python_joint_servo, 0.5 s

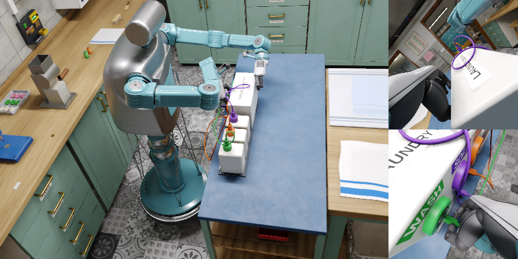R joints 87 -2 -99 100 61 -94 -148, 415 79 919, 44 50 -75, -5 -82 -57, 3, tips 18 34 105, 18 59 107, 6 45 63. L joints 73 19 -55 65 105 -70 -59, 561 15 1010, 0 -34 -94, 0 94 -34, 14, tips 17 -27 107, 17 -68 107, 6 -44 74. Torso joints 314. Base. Camera 602 -1394 2158, -20 69 -69, 98 13 -15
right.servo_j([1.515, -0.032, -1.726, 1.751, 1.071, -1.634, -2.587])
right.gripper.move(0.003)
right.move_thumb(0.018, 0.034, 0.105)
right.move_index(0.018, 0.059, 0.107)
right.move_middle(0.006, 0.045, 0.063)
left.servo_j([1.276, 0.332, -0.952, 1.128, 1.831, -1.220, -1.027])
left.gripper.move(0.014)
left.move_thumb(0.017, -0.027, 0.107)
left.move_index(0.017, -0.068, 0.107)
left.move_middle(0.006, -0.044, 0.074)
torso.move(0.314)
base.move(0.000, 0.000, 0.000)

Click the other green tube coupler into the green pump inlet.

right.servo_j([1.524, -0.029, -1.706, 1.679, 1.093, -1.615, -2.641])
right.gripper.move(0.000)
right.move_thumb(0.021, 0.055, 0.091)
right.move_index(0.023, 0.039, 0.094)
left.servo_j([1.262, 0.343, -0.952, 1.156, 1.827, -1.211, -1.017])
